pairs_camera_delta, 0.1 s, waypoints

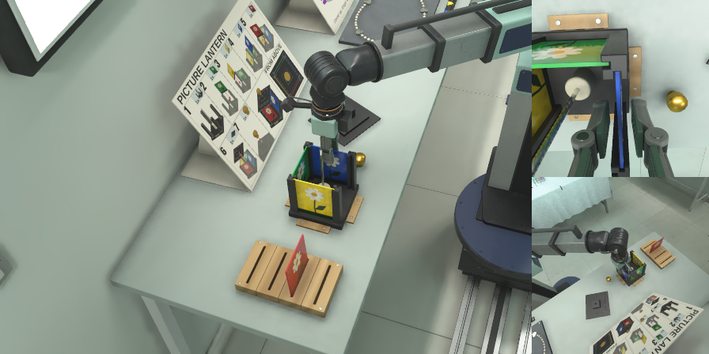R 143 -55 1430, 11 64 76, 39 -73 56, 20. Camera 1186, -11 -64 -76

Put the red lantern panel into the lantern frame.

position x=-4 y=-20 z=-25 rotation rx=+0.0 ry=+0.1 rz=-0.1 grip=+10
